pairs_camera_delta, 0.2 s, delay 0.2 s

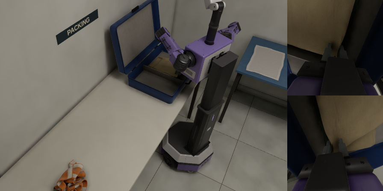R 405 -307 2449, -34 65 68, -81 -57 15, 26. L 304 -196 2330, -20 49 85, 80 58 -15, 26. Base. Camera 1535, 5 -71 -70

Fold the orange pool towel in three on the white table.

R: position x=+0 y=-4 z=-4 rotation rx=+0.0 ry=+0.0 rz=-0.2 grip=+20 | L: position x=+0 y=-4 z=-4 rotation rx=-0.1 ry=+0.1 rz=-0.1 grip=+21 | base forward=+0 left=+0 turn_left=+0.0
